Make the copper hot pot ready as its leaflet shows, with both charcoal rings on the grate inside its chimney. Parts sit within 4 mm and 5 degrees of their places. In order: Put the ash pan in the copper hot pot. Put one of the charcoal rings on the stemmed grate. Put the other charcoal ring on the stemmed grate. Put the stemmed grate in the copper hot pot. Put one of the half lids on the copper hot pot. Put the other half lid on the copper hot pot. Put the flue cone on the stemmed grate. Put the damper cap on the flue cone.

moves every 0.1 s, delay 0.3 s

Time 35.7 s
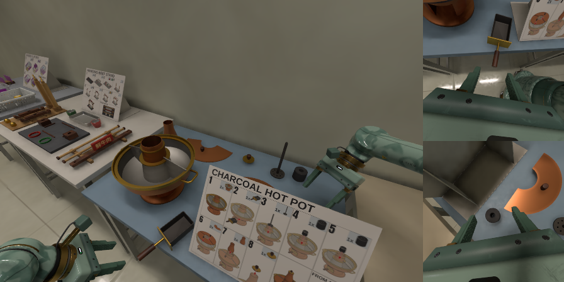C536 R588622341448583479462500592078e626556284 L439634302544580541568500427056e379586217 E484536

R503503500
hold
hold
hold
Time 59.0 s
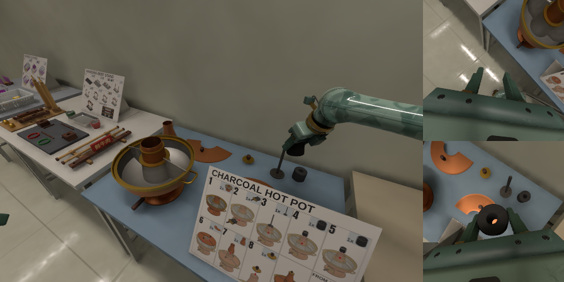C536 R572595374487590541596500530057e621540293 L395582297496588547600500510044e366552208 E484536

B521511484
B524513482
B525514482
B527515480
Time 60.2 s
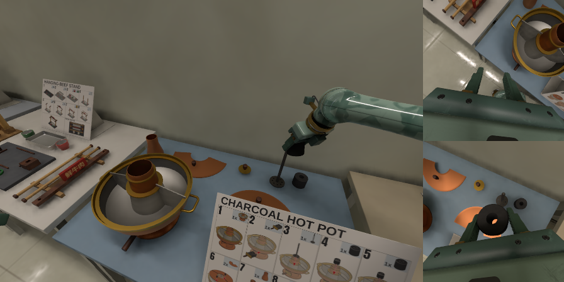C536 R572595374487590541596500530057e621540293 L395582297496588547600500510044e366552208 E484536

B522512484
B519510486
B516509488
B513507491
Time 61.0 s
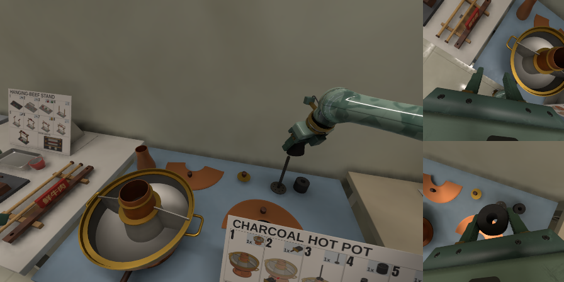C536 R572595374487590541596500530057e621540293 L395582297496588547600500510044e366552208 E484536

hold
hold
hold
hold
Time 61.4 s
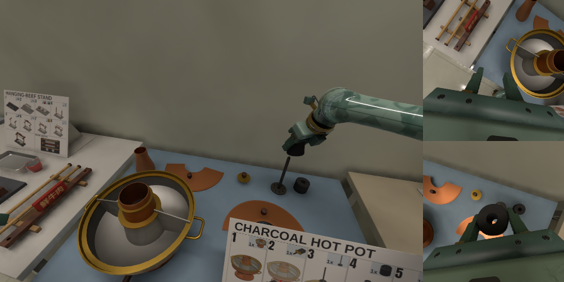C536 R572595374487590541596500530057e621540293 L395582297496588547600500510044e366552208 E484536

hold
R500500500501501500500
R501500501502502501500
R502502502506504501500
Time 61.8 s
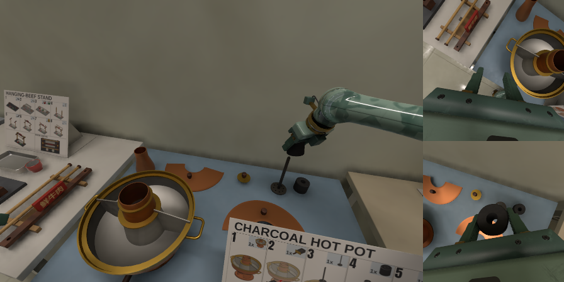C536 R572595374487590541596500530057e621540293 L395582297496588547600500510044e366552208 E484536

R503503504509507502500
R504504505512509503500
R505504506513510502500
R504505506514511502500
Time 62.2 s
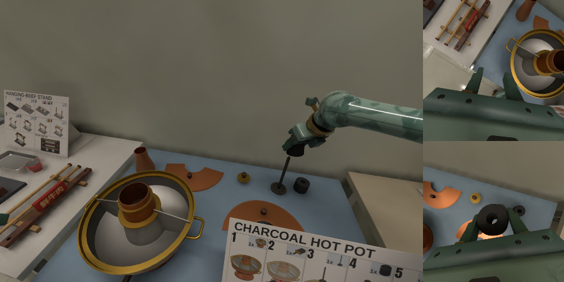C536 R573596375489587547597500525057e622541292 L395582297496588547600500510044e366552208 E484536

R504504505513510502500
R504503503510507501500
R503501502507505500500
R501500501
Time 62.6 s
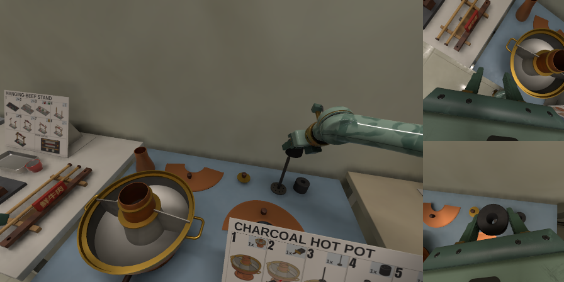C536 R575598378495576565600500509057e624543289 L395582297496588547600500510044e366552208 E484536

R500500500501501500500
hold
hold
hold
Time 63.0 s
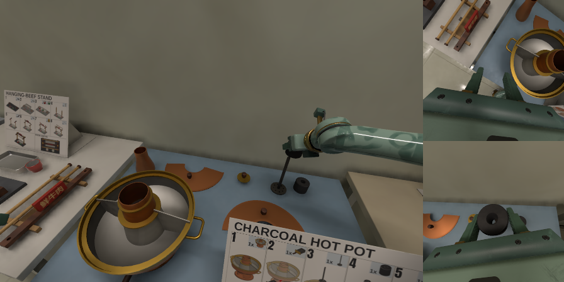C536 R576599379499570571600500502057e625545288 L395582297496588547600500510044e366552208 E484536

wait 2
R500500501
R500501502
R500504505
R500507508
R500512507
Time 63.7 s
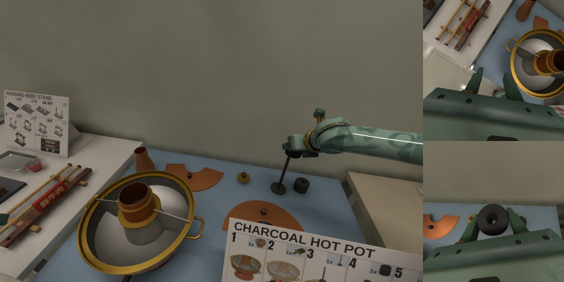C536 R576599379499570571600500502057e624545288 L395582297496588547600500510044e366552208 E484536

R500516505
R500520502
R500525500500499500500
R500533500
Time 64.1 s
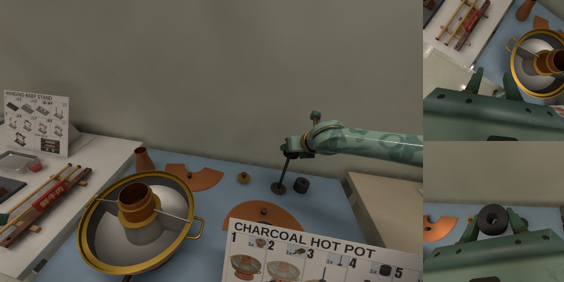C536 R576604382499570571600500502057e623546291 L395582297496588547600500510044e366552208 E484536

R500539499e492511508
R500543499e490512510
R500546498
R500546498
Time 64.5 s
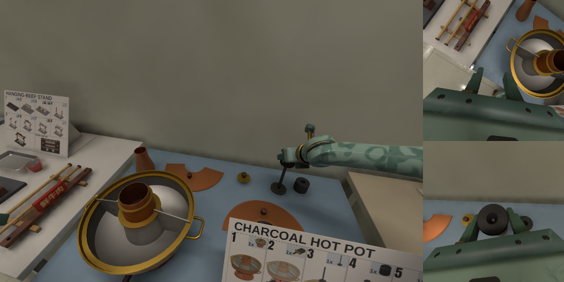C536 R576617383498570571600500503057e620550293 L395582297496588547600500510044e366552208 E484536

R500544499500500501500
R500537499
R500530498
R500521499
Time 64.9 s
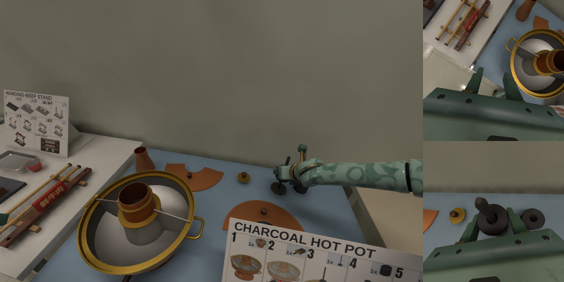C536 R576637383498570571600500503057e615557297 L395582297496588547600500510044e366552208 E484536

R500515499
R500509499
R500504499
R500501500
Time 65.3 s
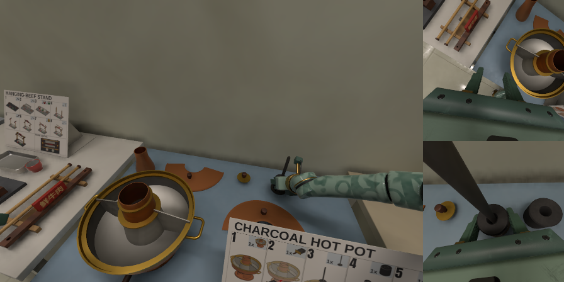C536 R576650383498570571600500503057e611565299 L395582297496588547600500510044e366552208 E484536

hold
hold
hold
hold
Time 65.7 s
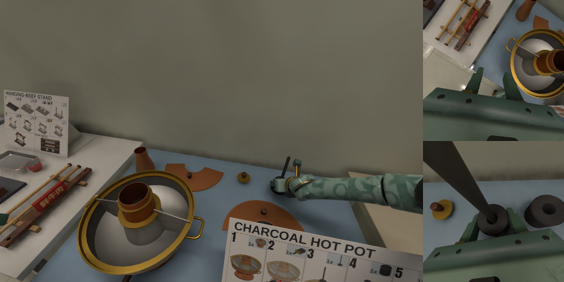C536 R576652383498570571600500503057e610567299 L395582297496588547600500510044e366552208 E484536

hold
R501500501
hold
hold
hold
R500500500500500500519
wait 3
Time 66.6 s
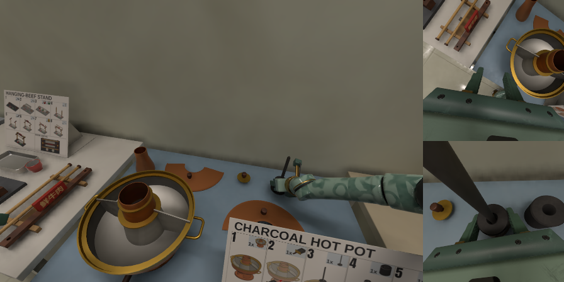C536 R576652383498570571600500503057e610567299 L395582297496588547600500510044e366552208 E484536

R500498498
R500497497
R500493491
R501488483e512489493
